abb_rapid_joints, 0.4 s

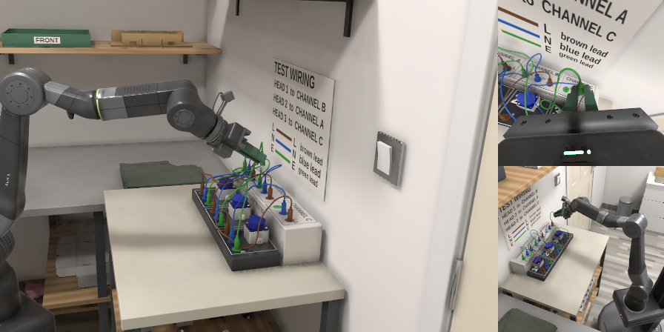R joints 48 26 56 19 44 132, 515 -517 249, 71 -44 -56, -27 -89 35, 12. Torso joints 258. Base. Camera -481 -1269 636, 75 59 -31, 63 -78 4
MoveAbsJ [47.8,25.9,56.4,19.2,44.2,131.6], vmax, fine, tool0;
g_MoveTo 11.6;
Set_torso [257.8];
Set_base [0.0,0.0,0.0];

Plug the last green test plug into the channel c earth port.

MoveAbsJ [46.6,32.4,57.9,31.9,35.9,139.6], vmax, fine, tool0;
g_MoveTo 0.0;
Set_base [-0.1,0.0,0.0];
